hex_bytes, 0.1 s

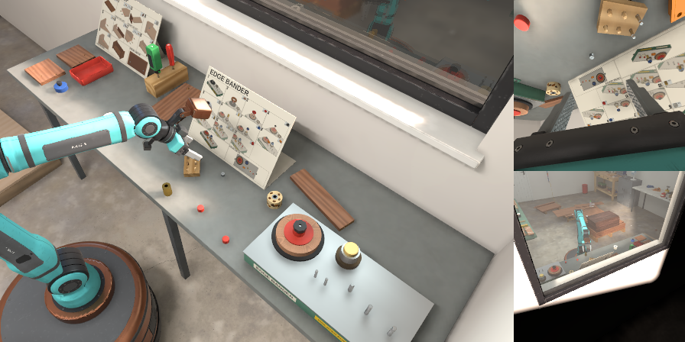R -199 998 917, 54 80 26, -44 1 90, 81. Base. Camera 1175, 1 77 63, 100 -2 0

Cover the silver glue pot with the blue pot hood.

8669237D37A880178E444800800800
